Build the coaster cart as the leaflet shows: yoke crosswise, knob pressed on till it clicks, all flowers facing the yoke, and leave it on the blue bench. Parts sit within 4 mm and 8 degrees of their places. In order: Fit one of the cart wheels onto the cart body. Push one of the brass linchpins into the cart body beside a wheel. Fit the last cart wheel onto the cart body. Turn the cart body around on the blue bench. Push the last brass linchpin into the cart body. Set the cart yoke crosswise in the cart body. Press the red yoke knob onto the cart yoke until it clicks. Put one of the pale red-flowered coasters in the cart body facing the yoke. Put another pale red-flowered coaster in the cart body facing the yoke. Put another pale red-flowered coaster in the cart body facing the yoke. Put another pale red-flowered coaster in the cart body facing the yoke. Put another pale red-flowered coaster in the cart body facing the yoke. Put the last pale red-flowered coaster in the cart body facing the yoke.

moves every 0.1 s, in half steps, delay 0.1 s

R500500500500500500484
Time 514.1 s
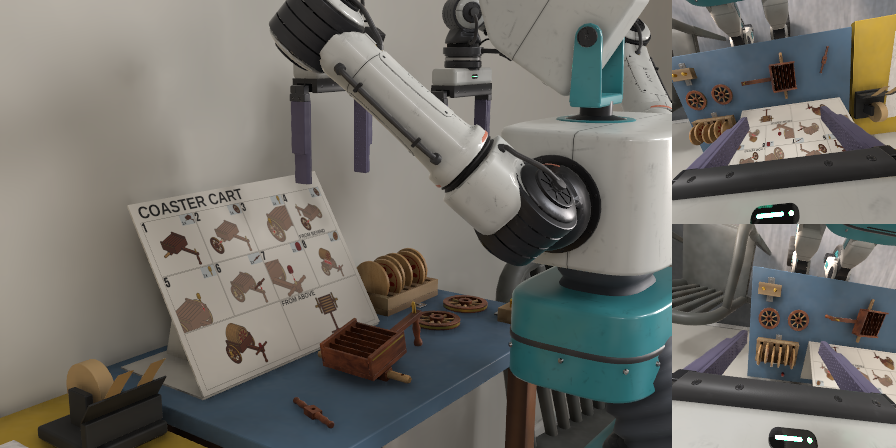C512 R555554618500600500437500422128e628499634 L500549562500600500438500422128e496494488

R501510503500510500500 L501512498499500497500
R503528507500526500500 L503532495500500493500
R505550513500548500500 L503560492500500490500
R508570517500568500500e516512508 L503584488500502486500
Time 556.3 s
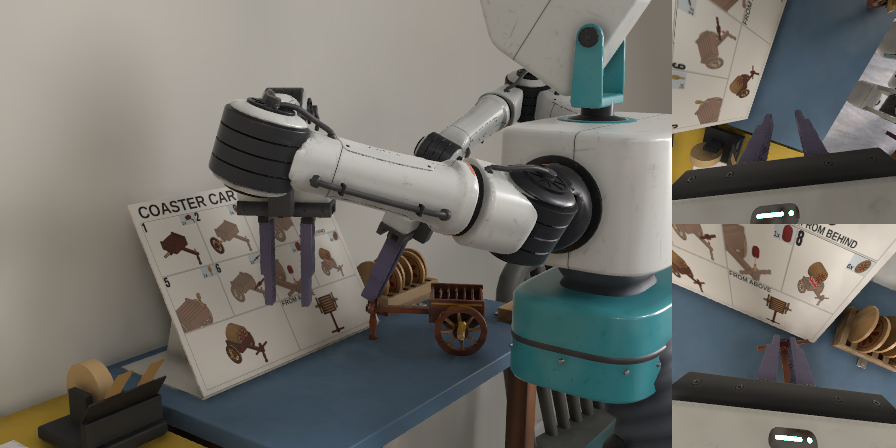C512 R514604590461591517540500592015e587523634 L484589531500600500599500486040e482524456

R500490500
R500486500
R500490500
hold
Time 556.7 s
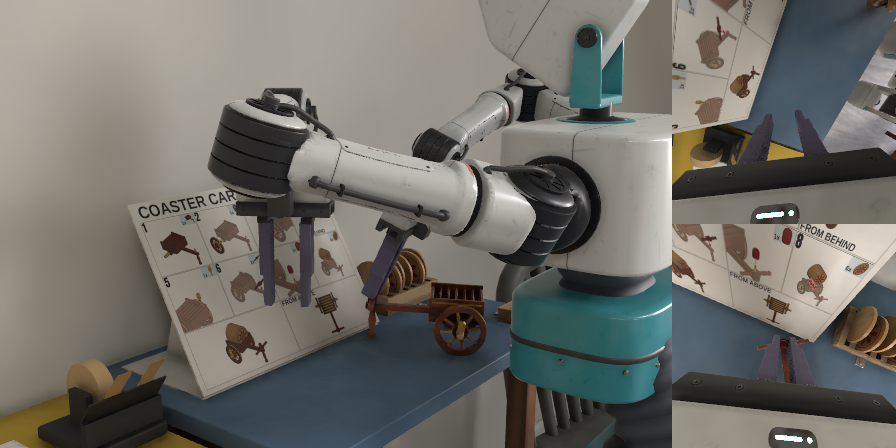C512 R515602590462591516540500592015e587522634 L484589531500600500599500486040e482524456

hold
R500506500
R500512500500500500525
R500510500
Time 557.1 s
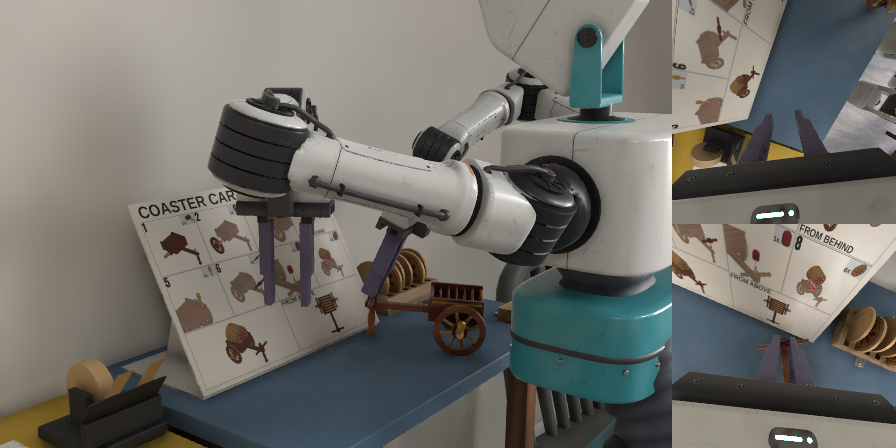C512 R515603590462591516540500592015e587523634 L484589531500600500599500486040e482524456

hold
hold
hold
hold
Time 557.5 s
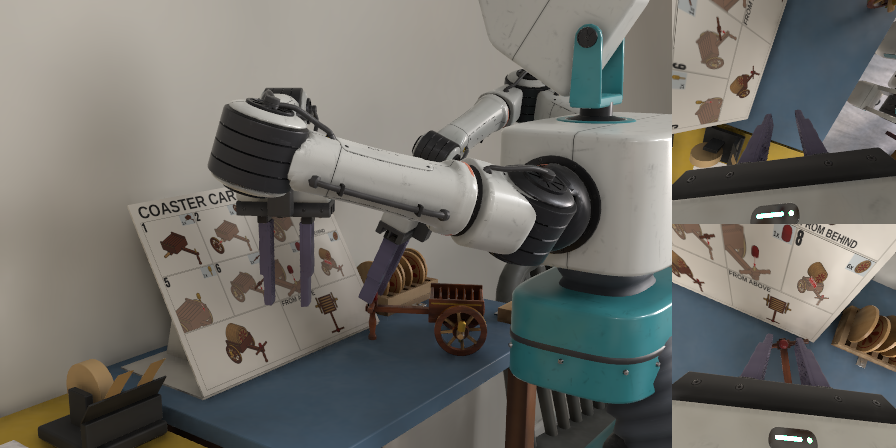C512 R515604590462591516540500592040e587523634 L484589531500600500599500486040e482524456

R500496500
R500480500
R501458503501498498540
R503436514503490495540
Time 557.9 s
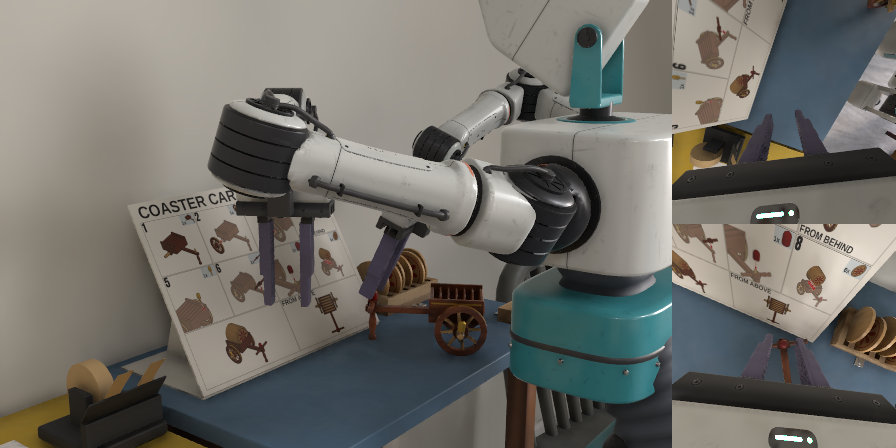C512 R515599590463591516539500592040e588521634 L484589531500600500599500486040e482524456

R504426529505480489540
R507446553509458480540
R512476576512438472540
R514502587511428469535e530516523
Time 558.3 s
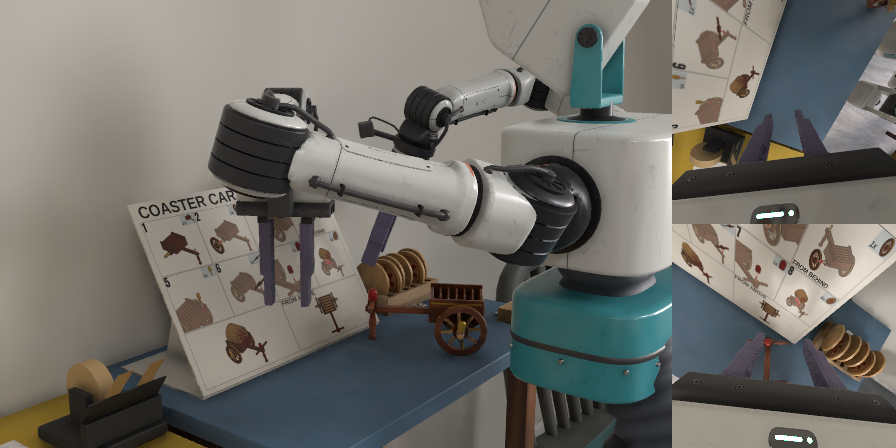C512 R516587601471595512509490599088e596518637 L484589531500600500599500486040e482524456

R515518588509426470500
R515524588505424472500
R513524588504424473500
R512522586501426477500
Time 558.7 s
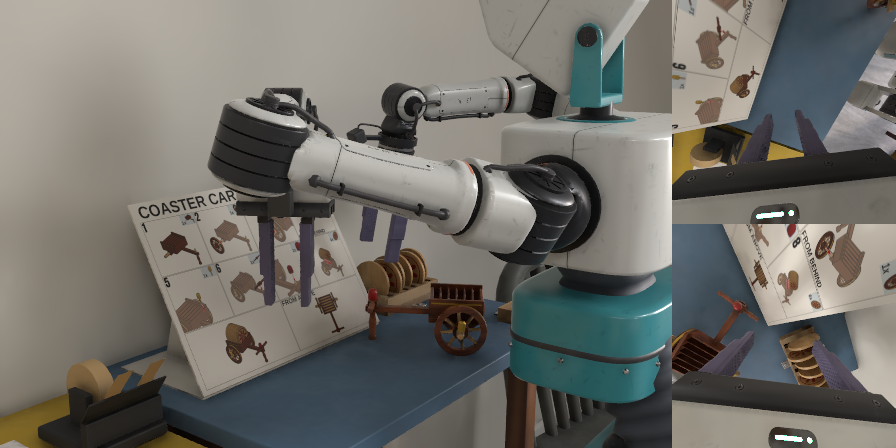C512 R519592621488599504452491587104e599525641 L484589531500600500599500486040e482524456

R513522577497430479500
R509526554498450484500
R504526529500472493500
R501516513501488498500
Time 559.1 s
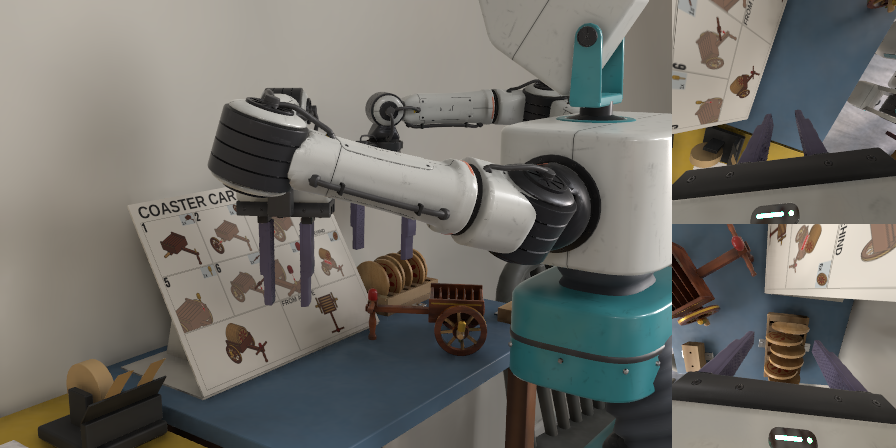C512 R521597633499600500422500563104e597530642 L483589531500600500599500486040e482524456

hold
hold
R500500500
R500502500
R500516500
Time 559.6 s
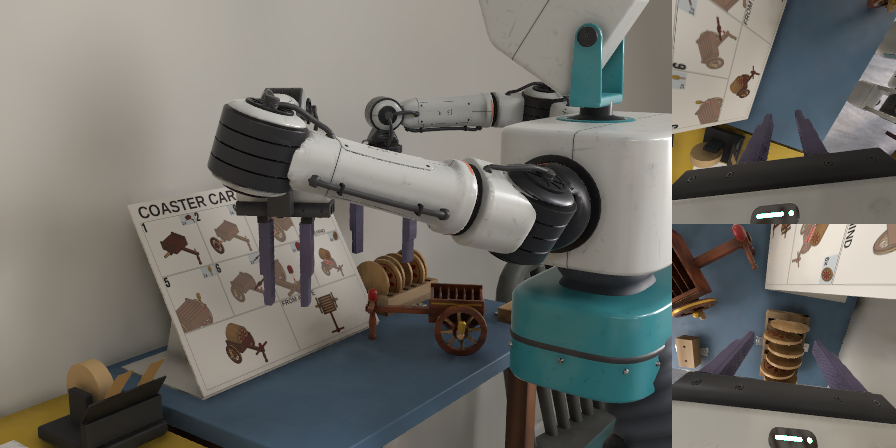C512 R522598634499600500421499562104e597530642 L484589531500600500599500486040e482524456

R501532498501500498500
R501542498501502498500
R499546497
R499540497
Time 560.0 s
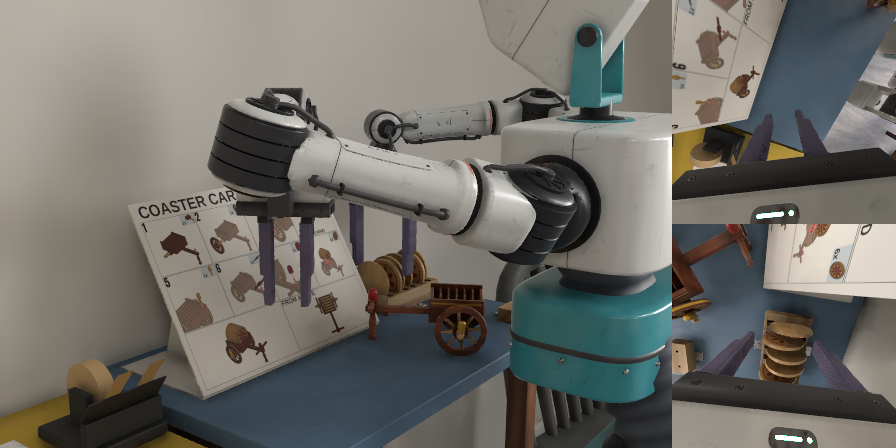C512 R522607633500600501422500562104e596534642 L484589531500600500599500486040e482524456

R500530500500500500463
R500514500
R500504500
hold
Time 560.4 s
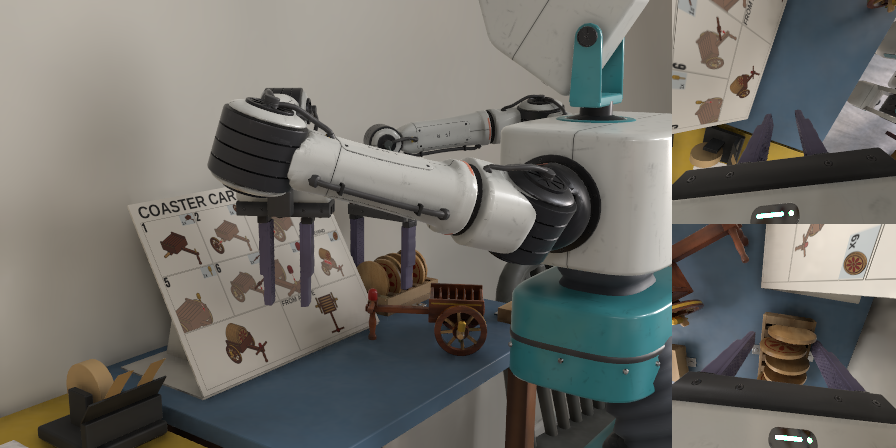C512 R522611633500600501422500562080e596536642 L484589531500600500599500486040e482524456

hold
hold
R500496500
R500478500
R503458499
